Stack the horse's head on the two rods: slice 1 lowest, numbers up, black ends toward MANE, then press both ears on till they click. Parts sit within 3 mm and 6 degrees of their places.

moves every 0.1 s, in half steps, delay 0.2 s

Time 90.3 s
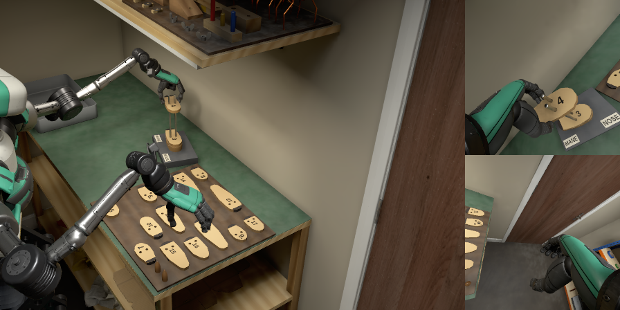C534 R482724510500600500600500505061t515509624i521585626m504585625r488586622l472588609e402714455 L450757728502600500405502470046t515487624i524424626m506427626r489458556l478458551e359736679

L500596500
L499584501
L499572501
L500554500
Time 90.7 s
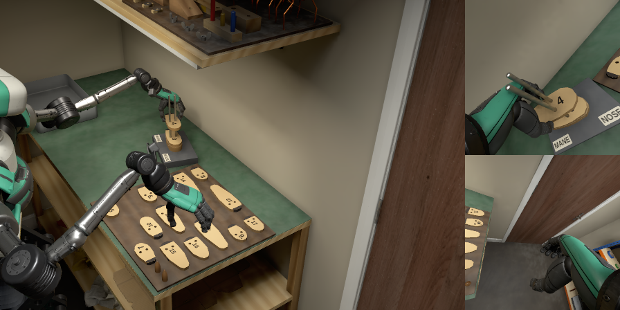C534 R482724510500600500600500505061t515509624i521585626m504585625r488586622l472588609e402714455 L450778728502600500405502470046t515487624i524424626m506427626r489458556l478458551e357744677

L500538500
L500520500
hold
hold
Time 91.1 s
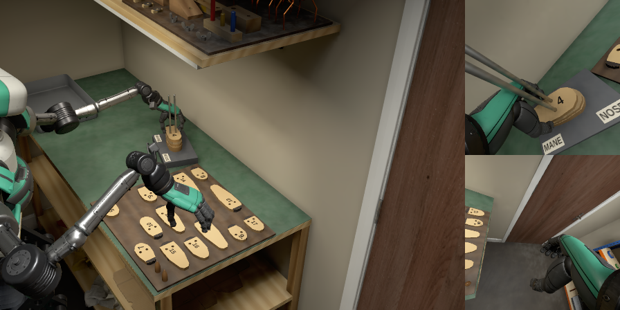C534 R482724510500600500600500505061t515509624i521585626m504585625r488586622l472588609e402714455 L450790728502600500405502470046t515487624i524424626m506427626r489458556l478458551e356748676

Lt501486499i500507499m500507498
L500502500t500495500i500502500m500502500
Lt500501500i500499500m500499500
Lt500501500
Lt500501500i500498500m500498500
L499496501t500502500i500498500m500498500
L494478505501498501500t500505500i500494500m500493500r500501501l500501501
